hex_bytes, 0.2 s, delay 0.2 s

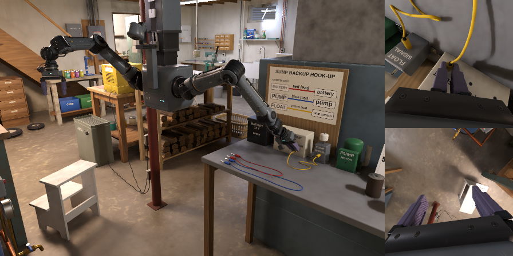R -759 294 1529, 0 100 -7, -100 0 -2, 94. L 553 596 1421, 67 71 21, -63 39 67, 13. Base. Camera 653, 0 31 95, 100 1 0

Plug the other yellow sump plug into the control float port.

8008008008008008000007F17FA807800800800FFF7FE800803
